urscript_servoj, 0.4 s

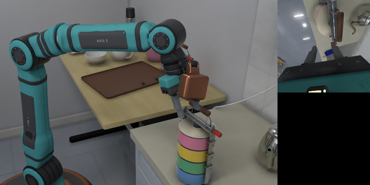R joints 39 1 81 0 79 34, 578 -421 297, 26 -21 -94, 93 31 19, 48. Base. Camera 286 -1158 753, 17 87 -45, 98 -20 -1
servoj([0.6832, 0.0154, 1.4062, 0.0001, 1.3751, 0.5992])
rq_move(145)
set_base([0.000, 0.000, 0.0000])

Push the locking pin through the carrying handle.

servoj([0.6890, 0.0052, 1.4121, 0.0121, 1.3823, 0.5963])
rq_move(138)
set_base([0.000, 0.000, -0.0001])
